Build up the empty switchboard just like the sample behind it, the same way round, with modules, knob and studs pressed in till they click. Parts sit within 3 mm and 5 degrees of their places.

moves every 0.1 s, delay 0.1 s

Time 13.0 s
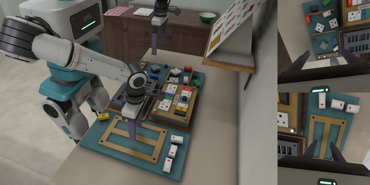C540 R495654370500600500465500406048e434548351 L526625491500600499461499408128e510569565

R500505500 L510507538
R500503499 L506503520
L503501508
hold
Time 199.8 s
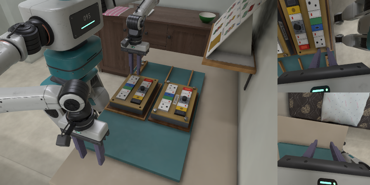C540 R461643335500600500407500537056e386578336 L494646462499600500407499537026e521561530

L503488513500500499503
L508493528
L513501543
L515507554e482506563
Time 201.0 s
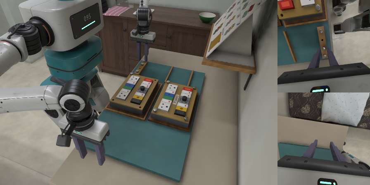C540 R461643335500600500407500537056e386579336 L504650499500600500407500536029e504568573

L500503500
hold
hold
L500505500
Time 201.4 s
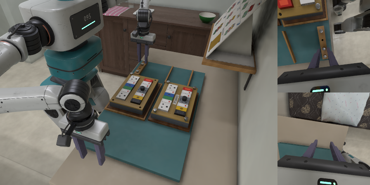C540 R461643335500600500407500537056e386579336 L504651499500600500407500536029e505569572

L500510500
L500510500
L500508500
hold
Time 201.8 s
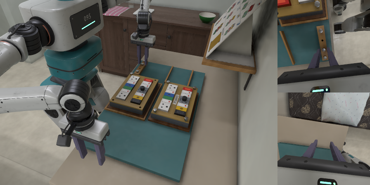C540 R461643335500600500407500537056e386579336 L504655499500600500407500536029e505570572

hold
hold
L500500500500500500471
hold
hold
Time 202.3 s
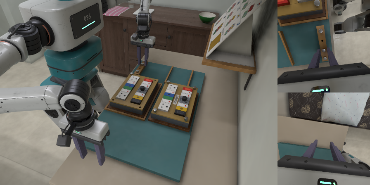C540 R461643335500600500407500537056e386579336 L504656499500600500407500536029e505570572

hold
hold
hold
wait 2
L500496500
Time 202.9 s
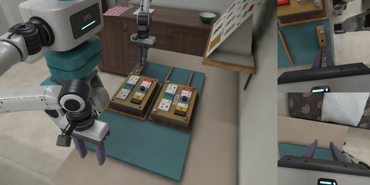C540 R461643335500600500407500537056e386579336 L504656499500600500407500536014e506570572

L500491500
L500487500
L500485499e499491500
L502481493
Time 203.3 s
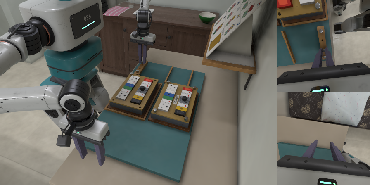C540 R461643335500600500407500537056e386579336 L504651499500600500407500536014e505569572

L505479484
L512485466
L519492449
L521496439
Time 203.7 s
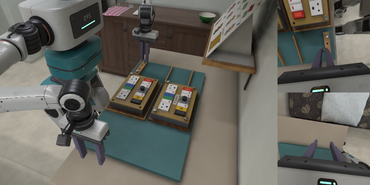C540 R461643335500600500407500537056e386578336 L508644488500600501407500536014e510564564

L521497436e521491438
L521495438
L520493443
L514496460
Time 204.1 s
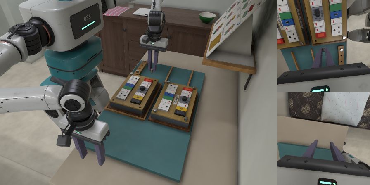C540 R461643335500600500407500537056e386579336 L517642460499600501407499536014e520560536

L508500479
L504503493
L502506499
L501507500
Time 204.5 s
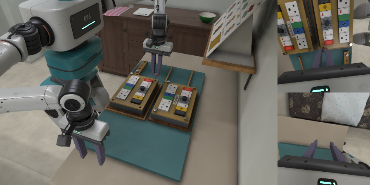C540 R461643335500600500407500537056e386579336 L520642452500600500407500536014e521561525

L500504500
hold
hold
L500502500
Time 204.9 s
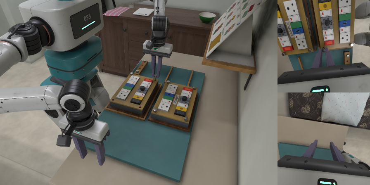C540 R461643335500600500407500537056e386579336 L520643452500600500407500536014e521562525

L500504500
L500505500
L500505500
hold
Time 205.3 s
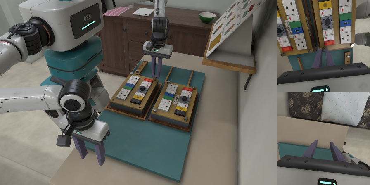C540 R461643335500600500407500537056e386579336 L520645452500600500407500536014e521563525

L500501500
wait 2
L500503500
L500506500
L500507500
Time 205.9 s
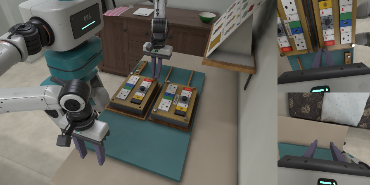C540 R461643335500600500407500537056e386579336 L520646452500600500407500536014e521564525

L500506500
hold
hold
hold
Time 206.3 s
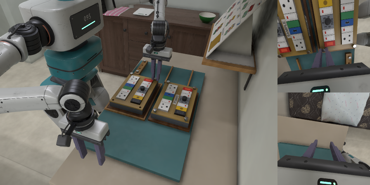C540 R461643335500600500407500537056e386579336 L520648452500600500407500536014e521565525

L500501500500500500512
hold
hold
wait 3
L500496500
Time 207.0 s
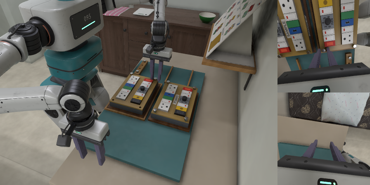C540 R461643335500600500407500537056e386579336 L520648452500600500407500536026e522565525

L500489500e499492501
L496488502e499491504
L488493505e499494505
L487499505e499497504
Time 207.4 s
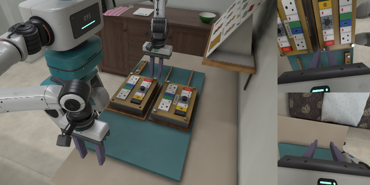C540 R461643335500600500407500537056e386578336 L519645452500600500407500536026e521562525

L493503502
L498507500
L500510500
L500510501
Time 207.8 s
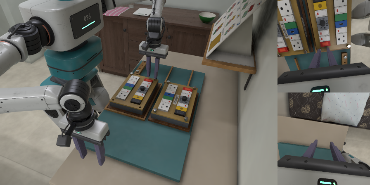C540 R461643335500600500407500537056e386579336 L516646453500600500407500536026e521562526

L500515501
L500516501
hold
L500516501501501502500
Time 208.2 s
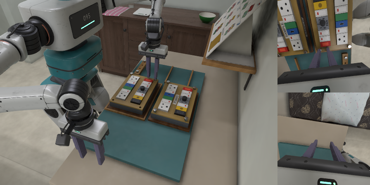C540 R461643335500600500407500537056e386578336 L516646453502600499407502536025e521563526

hold
hold
L500507501
L500499501
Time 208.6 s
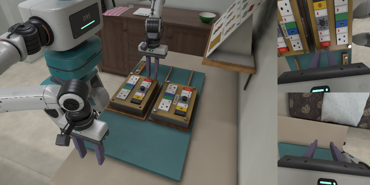C540 R461643335500600500407500537056e386579336 L516646453502600499407503537025e521563526

L499492506
L498487514500500501503
L495491530
L493499546e492496544
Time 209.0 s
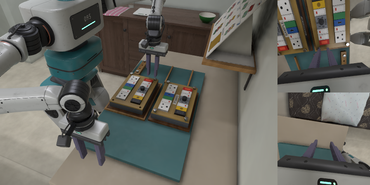C540 R461643335500600500407500537056e386579336 L515643456500600500407500537026e521562530

L491505556
L489508560
L490509561
L490509561
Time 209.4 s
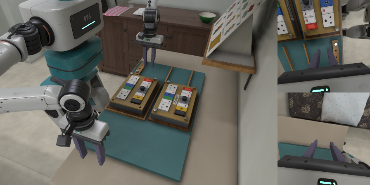C540 R461643335500600500407500537056e386579336 L511645479500600499407501537029e515563554

L491508555
L492507545
L495506528
L498505513
